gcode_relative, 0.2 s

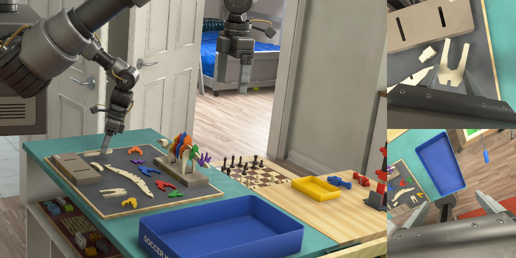R 567 -264 1263, 0 0 -100, 0 -100 0, 110. L 440 476 825, -29 -5 -95, 26 96 -13, 57. Camera -67 -1503 1577, 38 87 -30, 92 -37 9

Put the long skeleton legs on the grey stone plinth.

T1 G91 G1 X-0.1 Y-0.1 Z0.0
T2 G91 G1 X-18.8 Y-28.3 Z25.4 A-7.9 B-9.6 C-9.8 S46.0
